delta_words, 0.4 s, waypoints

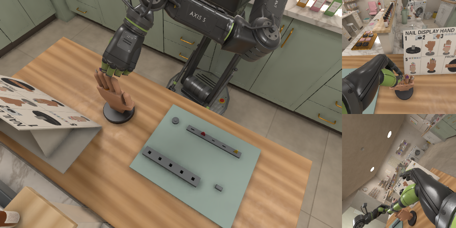R -349 302 731, 45 -17 -88, -89 -5 -45, 96, tips 15 -12 123, 21 106 124, 4 106 125, -13 107 122, -28 104 102. L -170 409 368, -50 85 14, 23 -3 97, 0, tips 15 -42 124, 17 -52 125, 7 -44 68, -10 -40 60, -21 -40 54. Base. Camera 643, 1 87 48, 100 -1 0

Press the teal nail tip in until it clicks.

R right 0 L down 9 near 1 tipaway 0t505472486i506528484m500500497r500499497l500499498 B500500500
